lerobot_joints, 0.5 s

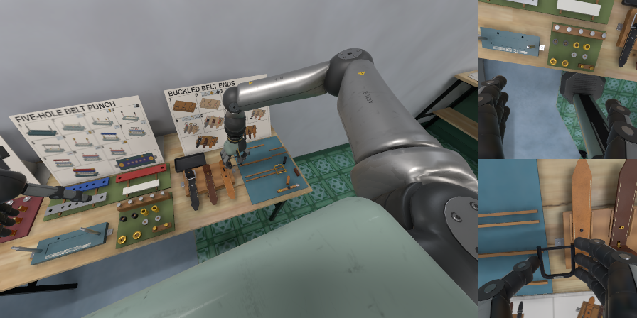R joints 95 33 -112 100 -69 2 71, 516 -168 119, -1 2 -100, 8 100 2, 45, tips 0 -32 145, 23 30 147, 0 31 147, -23 30 146. L joints 152 61 -136 128 -83 28 -123, 400 339 346, 0 0 -100, 0 -100 0, 126, tips 0 76 145, 23 -74 147, 0 -74 147, -23 -74 147. Torso joints 795. Base. Head -22 54. Camera 123 -26 712, 54 -22 -81, -37 -93 0
{"right_j1.pos": 95.5, "right_j2.pos": 33.3, "right_j3.pos": -112.5, "right_j4.pos": 100.5, "right_j5.pos": -69.1, "right_j6.pos": 1.5, "right_j7.pos": 70.8, "right_grip.pos": 36, "right_thumb_x.pos": 0.0, "right_thumb_y.pos": -32.4, "right_thumb_z.pos": 144.6, "right_index_x.pos": 23.0, "right_index_y.pos": 30.5, "right_index_z.pos": 146.6, "right_middle_x.pos": 0.0, "right_middle_y.pos": 30.6, "right_middle_z.pos": 146.5, "right_ring_x.pos": -23.0, "right_ring_y.pos": 30.2, "right_ring_z.pos": 146.3, "left_j1.pos": 152.2, "left_j2.pos": 60.7, "left_j3.pos": -136.2, "left_j4.pos": 127.8, "left_j5.pos": -83.0, "left_j6.pos": 27.5, "left_j7.pos": -122.9, "left_grip.pos": 100, "left_thumb_x.pos": 0.0, "left_thumb_y.pos": 75.7, "left_thumb_z.pos": 144.9, "left_index_x.pos": 23.0, "left_index_y.pos": -74.0, "left_index_z.pos": 146.6, "left_middle_x.pos": 0.0, "left_middle_y.pos": -74.0, "left_middle_z.pos": 146.6, "left_ring_x.pos": -23.0, "left_ring_y.pos": -74.0, "left_ring_z.pos": 146.6, "t1.pos": 794.8, "forward.pos": 0.0, "left.pos": 0.0, "turn_left.pos": 0.0, "pan.pos": -22.0, "tilt.pos": 54.0}

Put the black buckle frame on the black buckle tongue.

{"right_j1.pos": 92.8, "right_j2.pos": 23.2, "right_j3.pos": -111.6, "right_j4.pos": 87.8, "right_j5.pos": -68.7, "right_j6.pos": 3.4, "right_j7.pos": 69.1, "right_grip.pos": 24, "right_thumb_x.pos": 0.0, "right_thumb_y.pos": -24.4, "right_thumb_z.pos": 142.9, "right_index_x.pos": 23.0, "right_index_y.pos": 26.3, "right_index_z.pos": 146.0, "right_middle_x.pos": 0.0, "right_middle_y.pos": 26.0, "right_middle_z.pos": 145.7, "right_ring_x.pos": -23.0, "right_ring_y.pos": 25.6, "right_ring_z.pos": 145.6, "left_j1.pos": 152.4, "left_j2.pos": 60.8, "left_j3.pos": -136.1, "left_j4.pos": 128.0, "left_j5.pos": -83.1, "left_j6.pos": 27.6, "left_j7.pos": -122.8, "left_grip.pos": 100, "left_thumb_x.pos": 0.0, "left_thumb_y.pos": 75.7, "left_thumb_z.pos": 144.9, "left_index_x.pos": 23.0, "left_index_y.pos": -74.0, "left_index_z.pos": 146.6, "left_middle_x.pos": 0.0, "left_middle_y.pos": -74.0, "left_middle_z.pos": 146.6, "left_ring_x.pos": -23.0, "left_ring_y.pos": -74.0, "left_ring_z.pos": 146.6, "t1.pos": 794.3, "forward.pos": 0.0, "left.pos": 0.0, "turn_left.pos": 0.0, "pan.pos": -21.8, "tilt.pos": 54.1}
